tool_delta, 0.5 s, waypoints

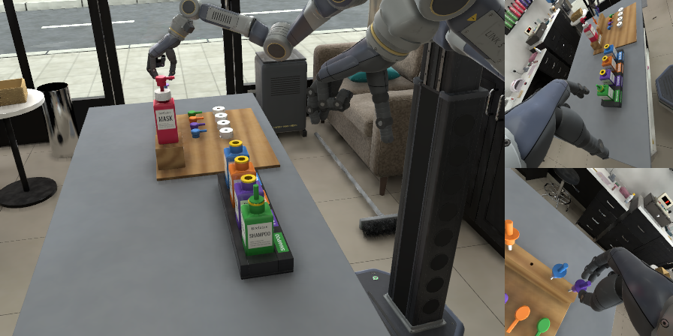R -306 465 1548, 0 100 0, -96 0 -27, 20, tips 15 28 124, 24 62 125, 6 64 125, -10 40 66, -21 39 60. L 135 276 655, 0 100 0, 70 0 -72, 96, tips 15 12 123, 23 -106 124, 6 -106 125, -10 -40 66, -21 -39 60. Base. Camera 627, -2 46 89, 100 3 0

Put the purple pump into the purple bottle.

R501500512500500500484t500508500i500492500m500490500r500500500l500500500 Lt500500500i499500500m500500500r500500500l501500500 B500500500
